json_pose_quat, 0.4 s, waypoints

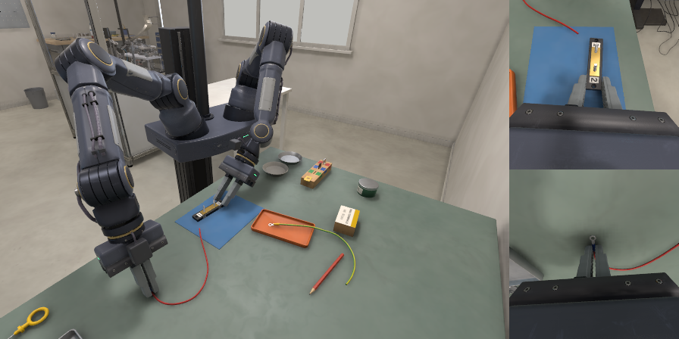R 558 -557 15, 34 0 -94, -3 100 -1, 4. L 436 -278 20, 3 -74 -67, -100 -4 0, 24. Camera 934 -650 489, -60 61 -51, 70 71 2
{"right": {"position": [0.558, -0.557, 0.015], "rotation": [0.174, -0.016, 0.985, -0.002], "gripper": 0.004}, "left": {"position": [0.436, -0.278, 0.020], "rotation": [0.280, 0.660, -0.633, 0.292], "gripper": 0.024}}

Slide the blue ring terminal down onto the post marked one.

{"right": {"position": [0.537, -0.560, 0.038], "rotation": [0.168, 0.051, 0.984, -0.008], "gripper": 0.000}, "left": {"position": [0.437, -0.278, 0.020], "rotation": [0.280, 0.659, -0.633, 0.293], "gripper": 0.000}}
